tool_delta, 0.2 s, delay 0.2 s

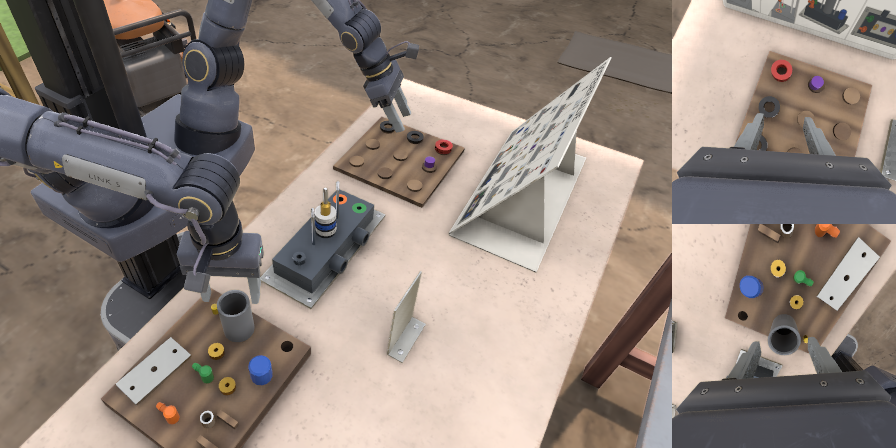R -157 674 473, 0 100 0, -100 0 4, 66. L 161 721 999, 47 87 -16, -32 0 -95, 55. Base. Camera 806, 1 73 68, 100 -1 0

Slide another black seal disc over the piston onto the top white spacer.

R500500500 L521471528501500498500 B500500500
